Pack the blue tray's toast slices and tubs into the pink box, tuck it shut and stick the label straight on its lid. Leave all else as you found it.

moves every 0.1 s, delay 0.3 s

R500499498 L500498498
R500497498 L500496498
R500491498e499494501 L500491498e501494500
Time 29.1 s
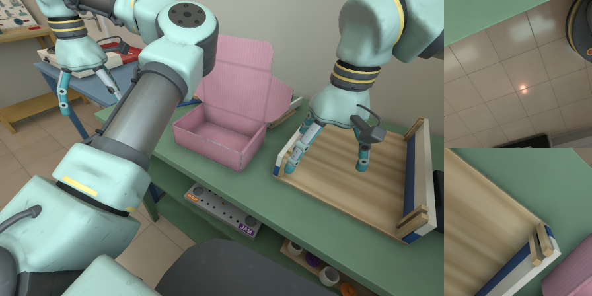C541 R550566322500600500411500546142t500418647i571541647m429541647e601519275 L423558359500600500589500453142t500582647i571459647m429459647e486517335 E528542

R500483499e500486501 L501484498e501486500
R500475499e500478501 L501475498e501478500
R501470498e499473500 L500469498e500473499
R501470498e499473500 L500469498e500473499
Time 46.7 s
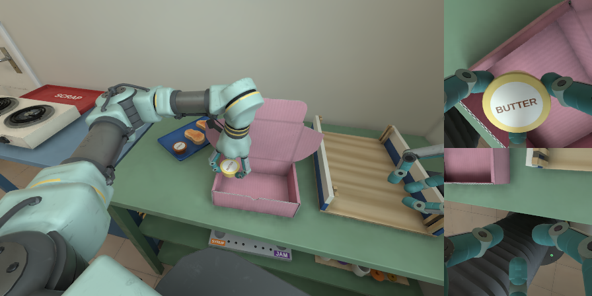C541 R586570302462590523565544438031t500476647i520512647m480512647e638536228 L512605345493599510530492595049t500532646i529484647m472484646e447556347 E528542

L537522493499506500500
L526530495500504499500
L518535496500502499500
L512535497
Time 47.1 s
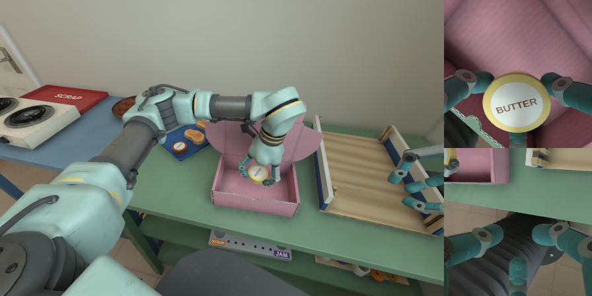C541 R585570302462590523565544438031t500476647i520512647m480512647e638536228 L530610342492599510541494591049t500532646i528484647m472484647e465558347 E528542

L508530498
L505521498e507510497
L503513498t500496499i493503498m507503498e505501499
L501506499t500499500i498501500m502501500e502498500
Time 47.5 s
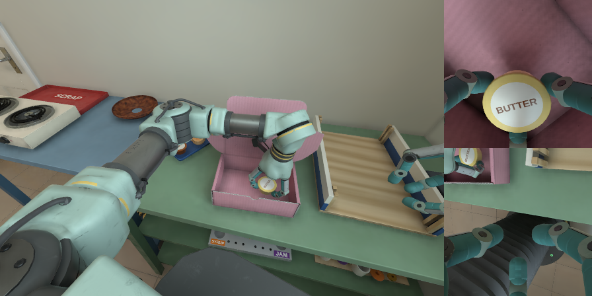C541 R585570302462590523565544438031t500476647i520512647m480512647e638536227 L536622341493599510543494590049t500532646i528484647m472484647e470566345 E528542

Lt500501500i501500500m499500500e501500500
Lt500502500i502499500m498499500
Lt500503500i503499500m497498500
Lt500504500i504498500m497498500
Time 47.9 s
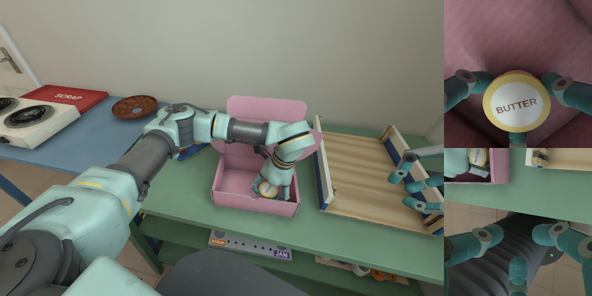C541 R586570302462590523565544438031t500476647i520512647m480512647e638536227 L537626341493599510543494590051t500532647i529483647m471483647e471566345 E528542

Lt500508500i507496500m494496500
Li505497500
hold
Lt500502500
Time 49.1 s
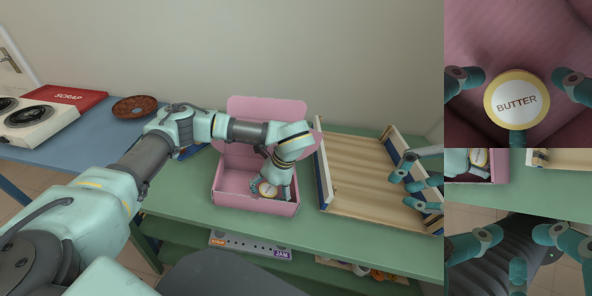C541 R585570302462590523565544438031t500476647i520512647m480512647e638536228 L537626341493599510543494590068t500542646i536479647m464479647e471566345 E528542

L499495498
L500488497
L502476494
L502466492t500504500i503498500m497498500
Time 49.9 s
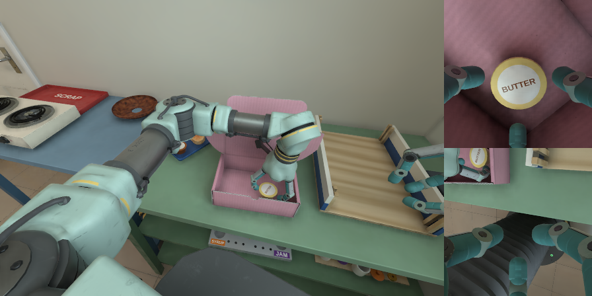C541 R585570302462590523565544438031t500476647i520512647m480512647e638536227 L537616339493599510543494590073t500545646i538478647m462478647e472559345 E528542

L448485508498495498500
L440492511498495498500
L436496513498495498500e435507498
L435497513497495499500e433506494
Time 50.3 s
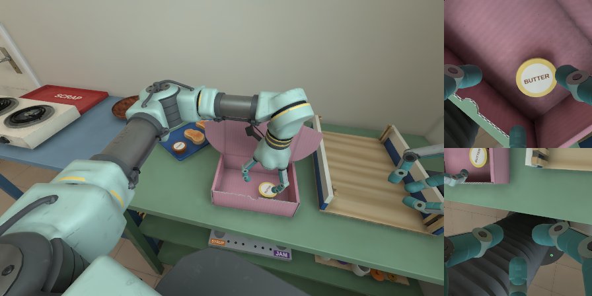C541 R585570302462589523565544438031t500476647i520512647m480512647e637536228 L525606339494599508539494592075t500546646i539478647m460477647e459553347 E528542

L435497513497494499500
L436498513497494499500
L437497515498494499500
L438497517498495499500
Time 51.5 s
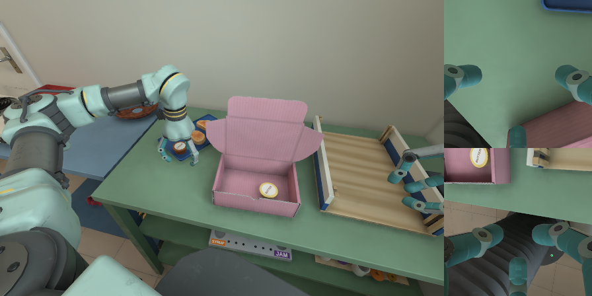C541 R586570302462590523565544438031t500476647i520512647m480512647e638536228 L465607365499600496519504598075t500546646i539478647m460477647e404554333 E528542

L483504552496495501500
L487503543497496501500
L491502531498497501500
L495500519
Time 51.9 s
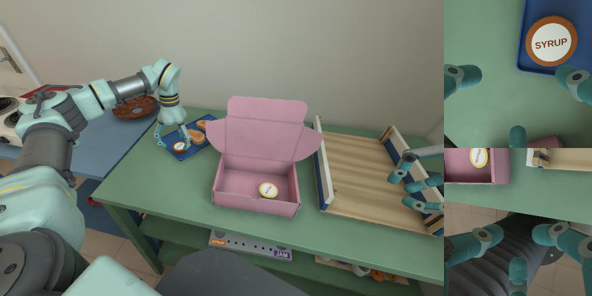C541 R586570302462590523566544438031t500476647i520512647m480512647e638536227 L456610386500599490512510599075t500546646i539478647m460477647e412553337 E528542

L497499509
hold
hold
hold
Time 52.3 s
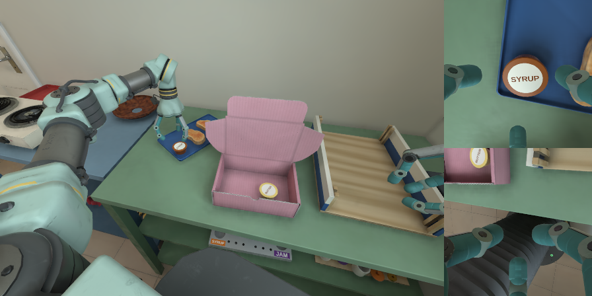C541 R586570302462590523566544438031t500476647i520512647m480512647e638536227 L454611395499599487510513599075t500546646i539478647m460477647e419553340 E528542

hold
hold
hold
L502499498
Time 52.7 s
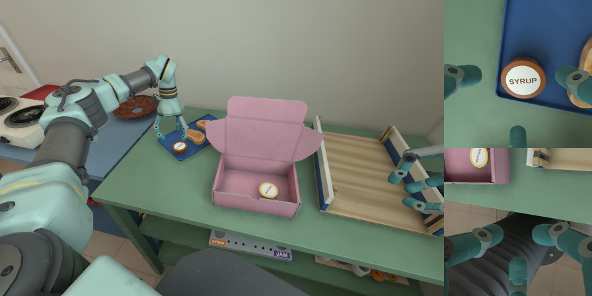C541 R586570302462590523565544438031t500476647i520512647m480512647e638536227 L454611395499599488510512599075t500546646i539478647m460477647e419553340 E528542

hold
L502498498
L501498498
hold
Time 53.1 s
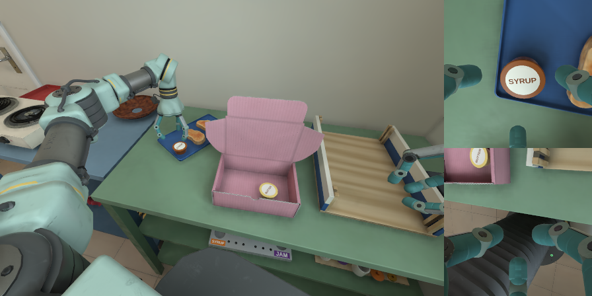C541 R586570302462590523565544438031t500476647i520512647m480512647e638536227 L454611395499599488510512599075t500546646i539478647m460477647e419553340 E528542

hold
L501502497500497499500
L502506496501494498500
L504512494501490496500
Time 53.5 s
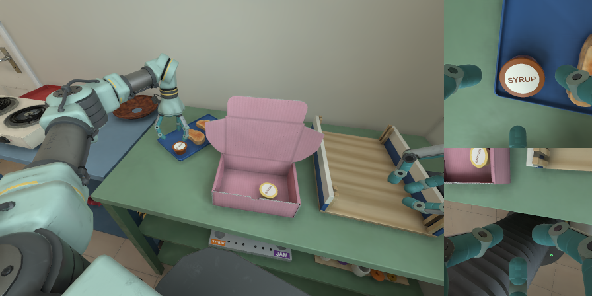C541 R586570302462590523565544438031t500476647i520512647m480512647e638536227 L454611395499599488510512599075t500546646i539478647m460477647e419553340 E528542

L505516493502487495500
L504520494501489495500
L503521495501492497500
L502521497501496498500
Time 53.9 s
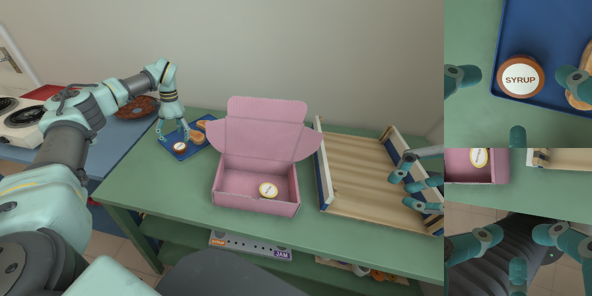C541 R586570302462590523565544438031t500476647i520512647m480512647e638536227 L456615394504599489500511599075t500546646i539478647m460477647e417556339 E528542

L501520498
L500516499
L500511499
L500505498
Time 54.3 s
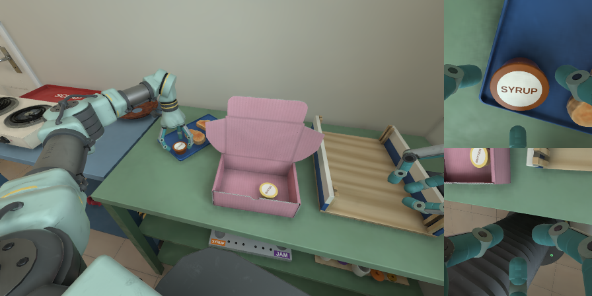C541 R586570302462590523565544438031t500476647i520512647m480512647e638536227 L457623393508599491493510599075t500546646i539478647m460477647e415561338 E528542

L500501498
hold
Lt500496500i496502500m504502500
Lt500495500i495502500m504503500
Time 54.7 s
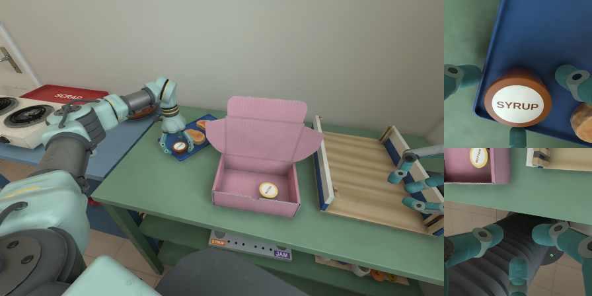C541 R586570302462590523565544438031t500476647i520512647m480512647e638536227 L456627393508599491493510599075t500546646i539478647m460477647e415563338 E528542

Lt500495500i495502500m504503500
Lt500495500i500500499m504503500
Lt500495500m505503500
Lt500495500i501500500m505502500
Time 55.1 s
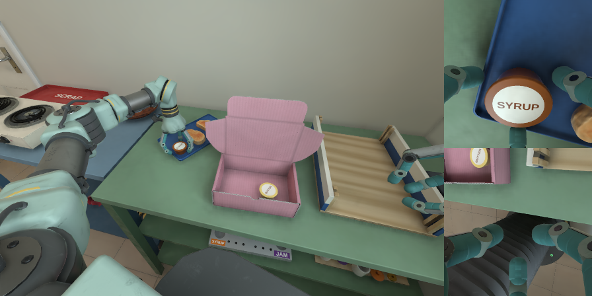C541 R586570302462590523566544438031t500476647i520512647m480512647e638536227 L456627393508599491493510599068t500542647i536479647m463479647e415563338 E528542

Lt500495500m505503500
Lt500495500m505503500
Lt500495500m505503500
Lt500495500m505503500
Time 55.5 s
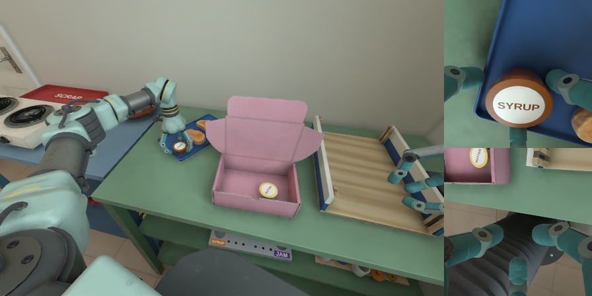C541 R586570302462590523565544438031t500476647i520512647m480512647e638536227 L456627393508599491493510599061t500536647i537478647m469482647e415563338 E528542

Lt500498499i496503499m504502498
Lt500496498i491505498m507504497
L500498499t500495498i491505498m507505497
L500494499t500493498i492504499m506505498
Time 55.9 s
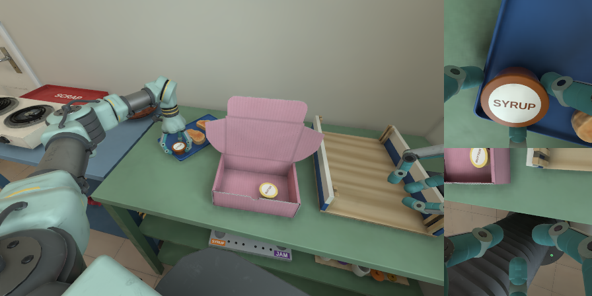C541 R586570302462590523566544438031t500476647i520512647m480512647e638536227 L457627393508599491493510599054t500531647i537479647m473484647e415563338 E528542

L501490499i495503499
L501482499m505505498
L500476498i496504499
L500472498m505506498
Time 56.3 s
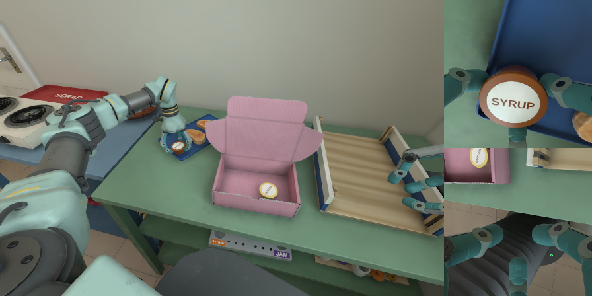C541 R586570302462590523566544438031t500476647i520512647m480512647e638536227 L457625393508599491493510599048t500530646i532481646m475485646e415562338 E528542

L500474498
L500482498
hold
hold
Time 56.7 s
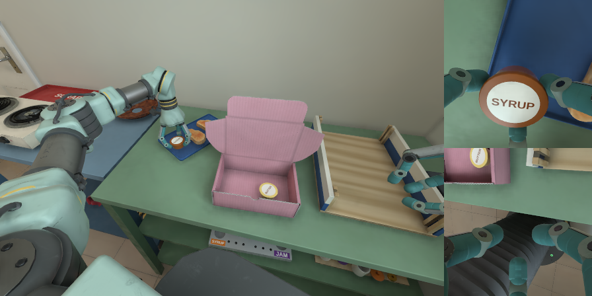C541 R586570302462590523566544438031t500476647i520512647m480512647e638536227 L457617393508599491493510599048t500530646i532481646m475486646e414558338 E528542

hold
L502497494
L505495488500500501500
L510491477
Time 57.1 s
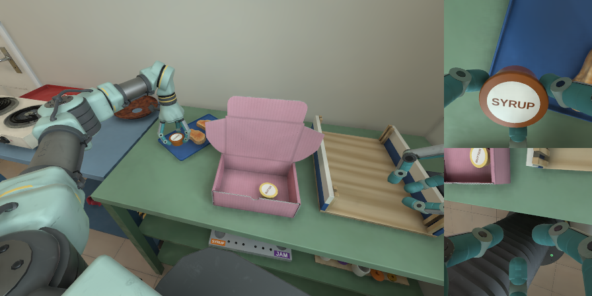C541 R586570302462590523565544438031t500476647i520512647m480512647e638536227 L456615393508599491493510599048t500530646i532481646m475486646e414557338 E528542

L514488467501500502500m504506498
L519485455501500503500
L524483446502500503500
L528482443501500503500
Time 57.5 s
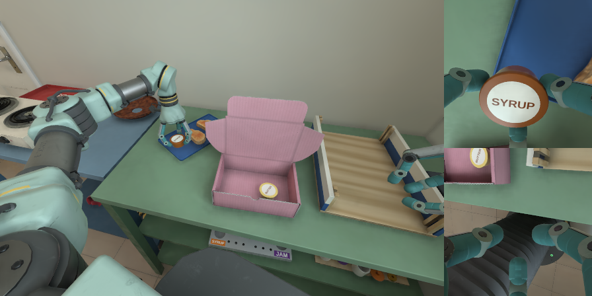C541 R586570302462590523566544438031t500476647i520512647m480512647e638536227 L459613386507599491493509599048t500530646i532481646m475486646e411557336 E528542

L532483444501500503500
L537485447i497504499m505506498
L542488450500500501500
L547491455
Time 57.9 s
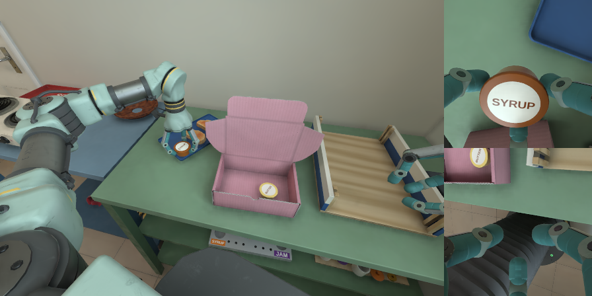C541 R586570302462590523566544438031t500476647i520512647m480512647e638536228 L469607368502600494492507599048t500530646i532481646m475486646e408556334 E528542

L551493460
L555496466499500499500
L558498472499500498500
L561499478498500497500
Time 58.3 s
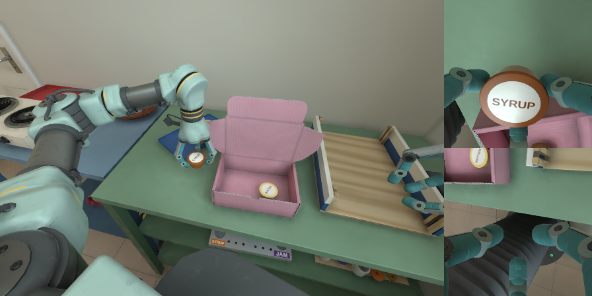C541 R586570302462590523565544438031t500476647i520512647m480512647e638536228 L485604351501600494492506600048t500530646i532482646m475486646e417556339 E528542

L563500482
L564501484498500497500i498504499
L563503484499500497500
L558506486499500497500e556512502
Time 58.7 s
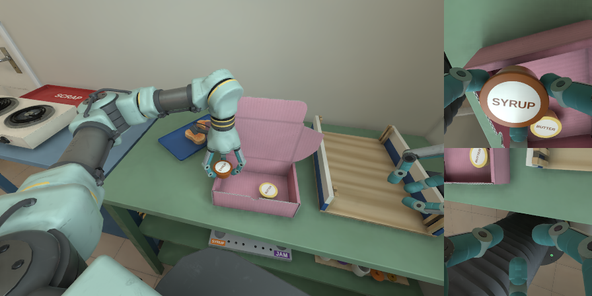C541 R586570302462590523565544438031t500476647i520512647m480512647e638536228 L507604343504600492492508599048t500530646i532482646m475486646e436559345 E528542

L551510489e550516498
L539518495499500498500e538519496
L527524500e525519495
L514529504e512519496
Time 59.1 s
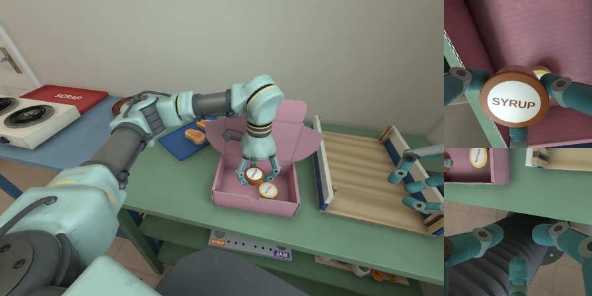C541 R586570302462590523565544438031t500476647i520512647m480512647e638536228 L529606338506599491493510599048t500531646i533482646m475486646e456563347 E528542

L506527506
L500521506
L499513504t500495499i498503500m503504499
L499506501t500498500i499501500m501501500
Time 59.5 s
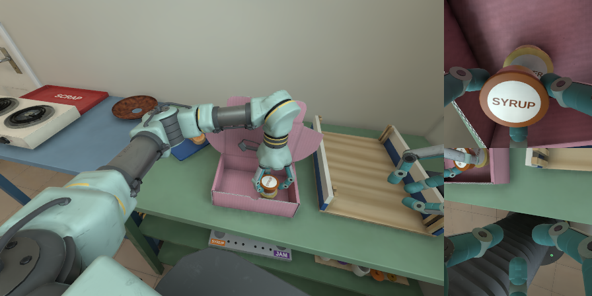C541 R586570302462590523565544438031t500476647i520512647m480512647e638536227 L537616339507599490493511599048t500531646i533482646m475486646e463569345 E528542

Lt500501500i501500500m499500500
Lt500502500i502499500m498499500
Lt500503500i503498500m497499500
Lt500504500i504498500m496498500
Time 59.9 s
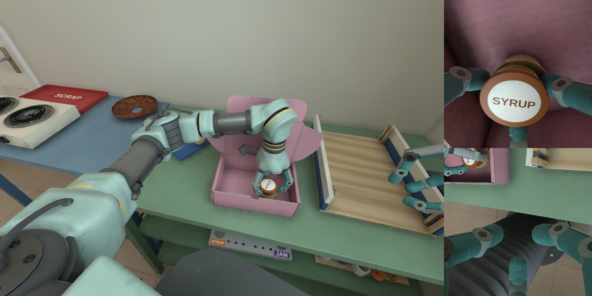C541 R586570302462590523565544438031t500476647i520512647m480512647e638536227 L537620340507599490493510599050t500532647i533482646m474486646e463571345 E528542

Lt500508500i505496500m491494500
Lt500508500i503498500
Li500499500
Lm497498500
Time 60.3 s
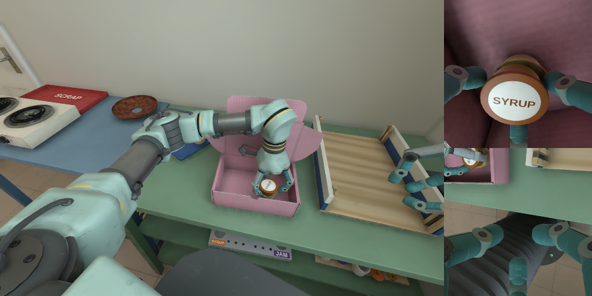C541 R586570302462590523565544438031t500476647i520512647m480512647e638536228 L537620340507599490493510599060t500537647i537480646m470483646e463571345 E528542

hold
hold
hold
L498499500
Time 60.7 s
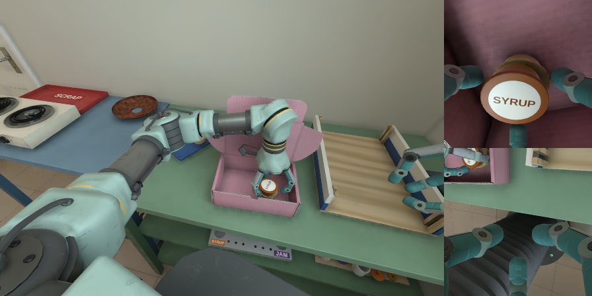C541 R586570302462590523565544438031t500476647i520512647m480512647e638536228 L537620340507599490493510599069t500542646i538479646m464479646e463571345 E528542

L497499500
L497499500
hold
hold
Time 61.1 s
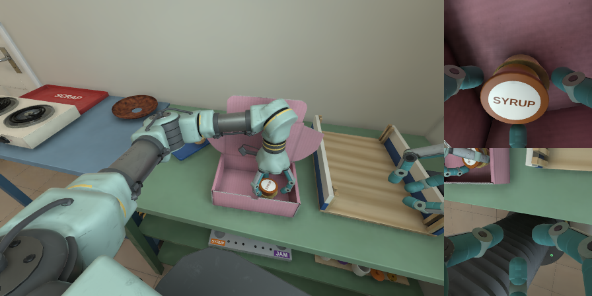C541 R586570302462590523565544438031t500476647i520512647m480512647e638536228 L537620340507599490493510599069t500542646i538479646m464479646e462571345 E528542

hold
L497494498
L495489497
L491480495
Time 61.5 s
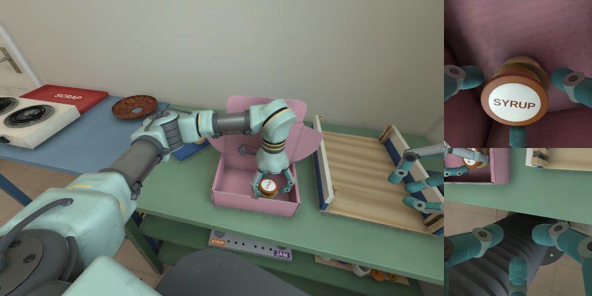C541 R586570302462590523565544438031t500476647i520512647m480512647e638536228 L536620340507599490493510599069t500542646i538479646m464479646e462571345 E528542

L486473494500499500500t500505500i503498500m496497500
L476468495500498500500t500506500i504497500m495497500
L466468497500497500500
L455475502499495501500t500502500
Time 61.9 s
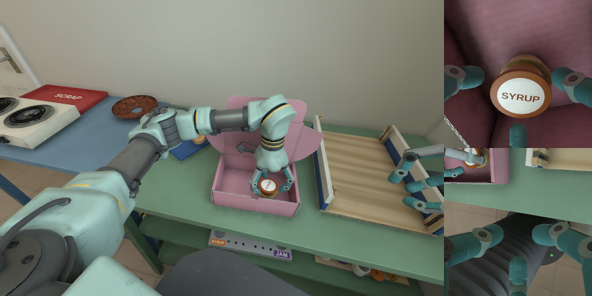C541 R585570302462590523565544438031t500476647i520512647m480512647e638536227 L534614339508599490492510599070t500543647i538479646m463479646e460568346 E528542

L447482506499494501500
L441488510498493502500
L439491512498493502500
L439494515499492502500
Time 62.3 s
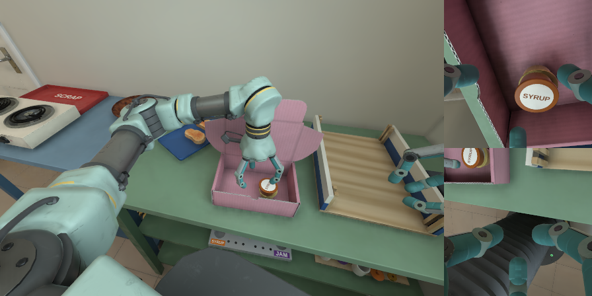C541 R586570302462589523565544438031t500476647i520512647m480512647e638536228 L520605339507599490487510599079t500548646i541476646m459476646e447563347 E528542

L440496517499492503500
L442498521500492503500
L444499525500493503500
L445501529501492502500
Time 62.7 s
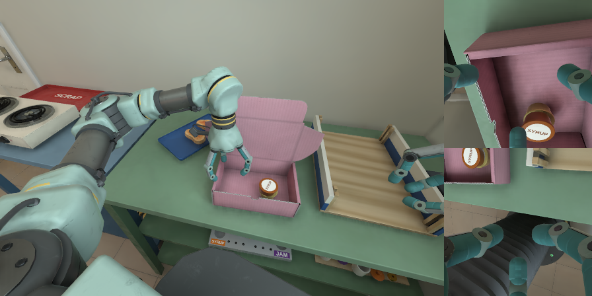C541 R586570302462590523565544438031t500476647i520512647m480512647e638536227 L498603345506599490477512597079t500548646i541476646m459476646e426560343 E528542

L446502531501492502500
L446503531501492502500
L446503532501492502500
L447504532502492502500
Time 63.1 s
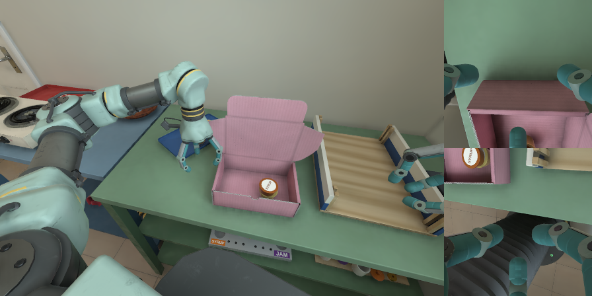C541 R586570302462590523565544438031t500476647i520512647m480512647e638536228 L478603355505599490467511594079t500548646i541476646m459476646e410557336 E528542

L448505533503492502500
L449507533503492503500
L449508534503492503500
L450510534504493502500
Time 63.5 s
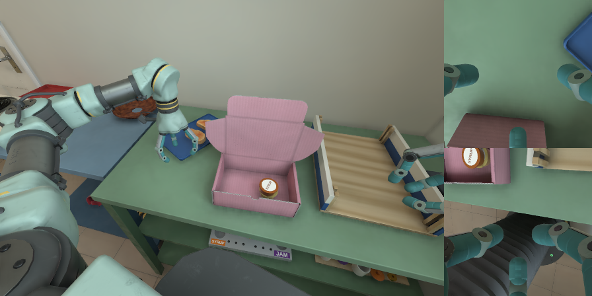C541 R586570302462590523565544438031t500476647i520512647m480512647e638536228 L459605367504600492458508590079t500548646i541476646m459476646e400555330 E528542

L452510533504493502500
L458509529504493502500
L465507524504494502500
L476505516503496501500
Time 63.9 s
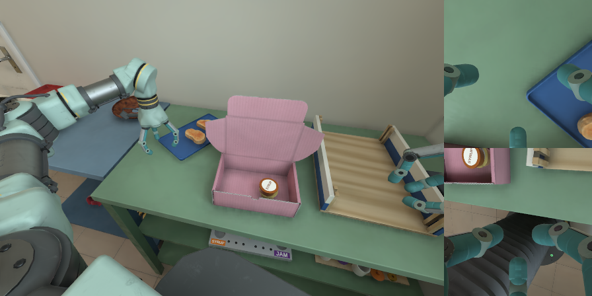C541 R586570302462590523565544438031t500476647i520512647m480512647e638536228 L440609380502600496450504586079t500548646i541476646m459476646e396555326 E528542

L484502510
L493500504501499500500
hold
hold
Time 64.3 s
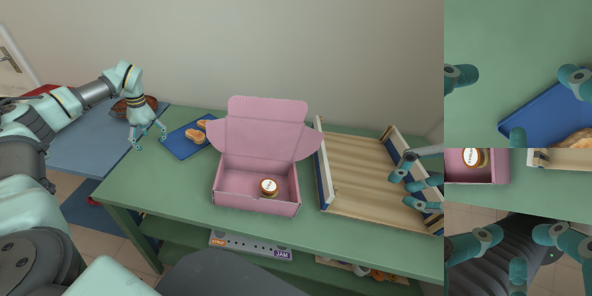C541 R586570302462590523566544438031t500476647i520512647m480512647e638536228 L430612387500600499444501583079t500548646i541476646m459476646e395556325 E528542

hold
hold
hold
L502498498
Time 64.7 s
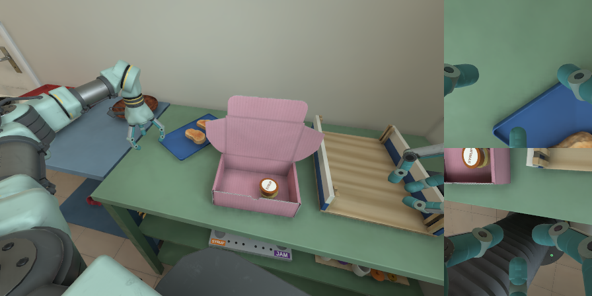C541 R586570302462590523566544438031t500476647i520512647m480512647e638536228 L429612388500600500444500583079t500548646i541476646m459476646e395556325 E528542

hold
hold
hold
B500500499
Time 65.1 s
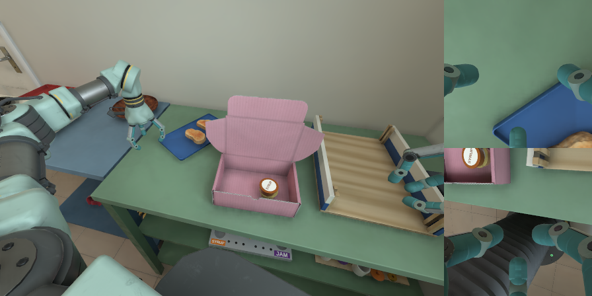C541 R586570302462590523566544438031t500476647i520512647m480512647e638536228 L429612388500600500444500583079t500548646i541476646m459476646e395556325 E528542

B502504490
B506511473
B511518455
B514523443
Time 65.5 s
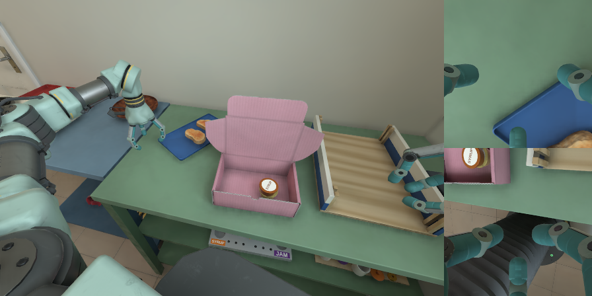C541 R586570302462590523566544438031t500476647i520512647m480512647e638536228 L429612388500600500444500583079t500548646i541476646m459476646e395556326 E528542

B515525440
B514523444
B512518455
B507511472
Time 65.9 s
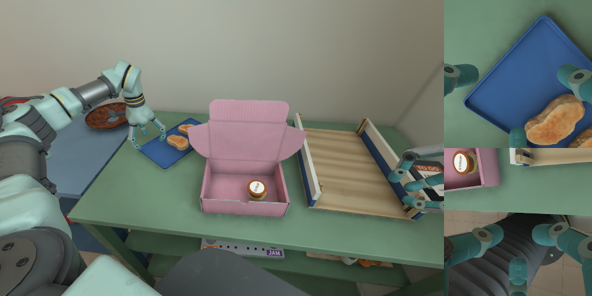C541 R586570303462590523565544438031t500476647i520512647m480512647e638536228 L430612388500600500444500583079t500548646i541476646m459476646e396556326 E528542

hold
hold
hold
hold
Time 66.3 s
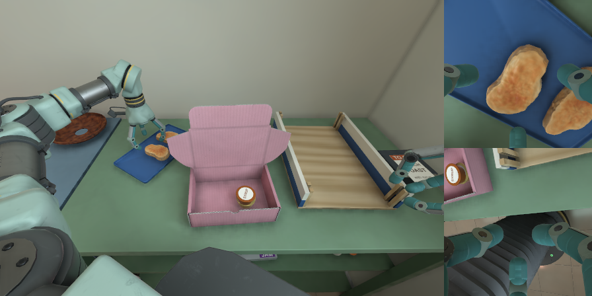C542 R586570301462590523566543438031t500476647i520512647m480512647e639536225 L430612387500600499444501583079t500548646i541476646m459476646e395556324 E528542

hold
hold
hold
hold
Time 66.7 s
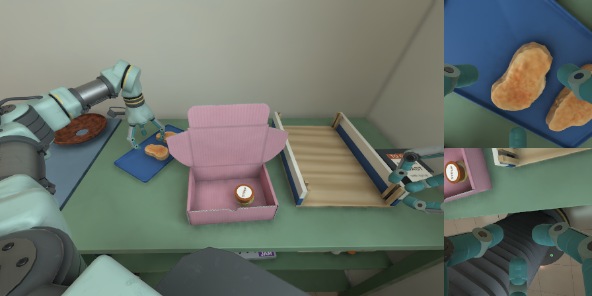C541 R586570302462590523565544438031t500476647i520512647m480512647e638536228 L429612388500600500444500583079t500548646i541476646m459476646e395556326 E528542

hold
hold
hold
hold
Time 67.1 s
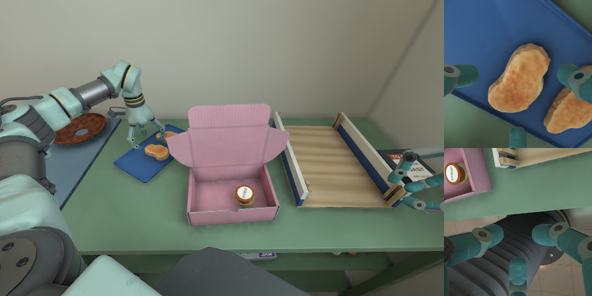C541 R586570302462590523566544438031t500476647i520512647m480512647e638536227 L429612387500600500444500583079t500548646i541476646m459476646e395556325 E528542

L504502500500501500500
L509506500500503500500
L516512501500505500500
L520516502500506500500
